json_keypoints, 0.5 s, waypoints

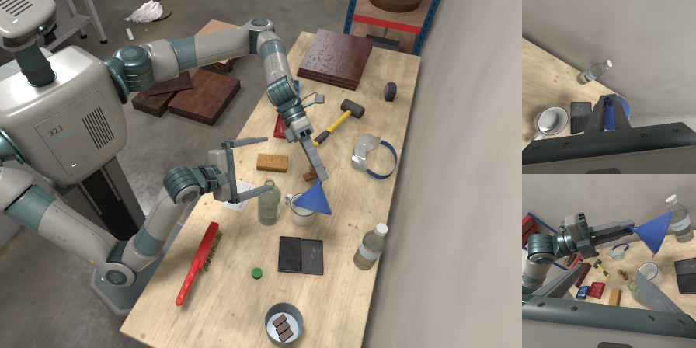R 553 270 299, 25 90 -36, 47 -44 -77, 128. L 701 340 291, 78 -30 -55, 36 -50 79, 16. Camera 929 -222 1056, -38 48 -79, 78 62 0
{"right": {"points": [523.1, 162.0, 342.2, 518.6, 302.3, 355.5, 587.4, 237.3, 241.9]}, "left": {"points": [607.6, 376.2, 356.7, 708.0, 331.1, 305.5, 695.0, 349.2, 276.9]}}

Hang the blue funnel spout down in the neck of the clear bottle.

{"right": {"points": [564.1, 194.0, 369.8, 580.6, 325.7, 417.3, 573.4, 295.8, 272.7]}, "left": {"points": [479.0, 477.7, 385.5, 586.6, 435.6, 349.2, 571.5, 432.6, 321.8]}}
